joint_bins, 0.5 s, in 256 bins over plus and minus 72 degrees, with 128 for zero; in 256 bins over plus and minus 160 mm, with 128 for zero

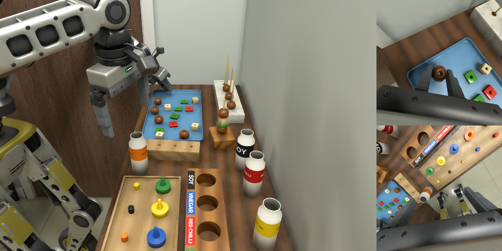R joints 111 25 -92 77 -70 97 -113, 497 -100 261, 1 9 -100, -24 -97 -9, 110. L joints 69 89 -87 120 -135 78 100, 379 493 49, 29 49 -82, 86 -51 0, 31. Torso joints 392. Base. Camera 743 -558 551, -21 82 -53, 97 25 0

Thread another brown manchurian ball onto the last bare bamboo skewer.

128 128 128 128 128 128 128 255 139 124 144 105 146 124 80 63 128 128 128 128
